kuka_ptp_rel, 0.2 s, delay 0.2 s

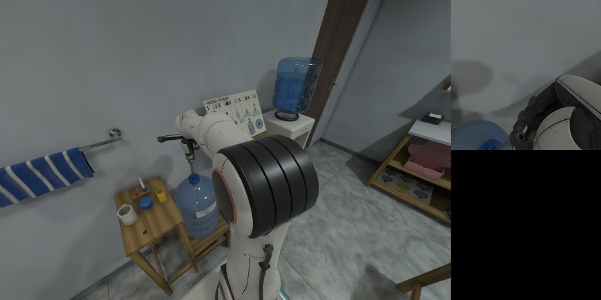R joints 12 -2 112 -21 40 6, 605 -118 195, -1 0 -100, 93 -37 -1, 5, tips 22 52 177, 34 82 178, 9 76 178, -15 61 79, -31 59 72. Torso joints 396. Base. Camera 11 104 698, 64 -48 -60, -60 -80 0

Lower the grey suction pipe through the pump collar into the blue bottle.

PTP_REL {A1 0.05, A2 2.21, A3 2.31, A4 -1.20, A5 -5.10, A6 4.09}
GRIP(0.0)
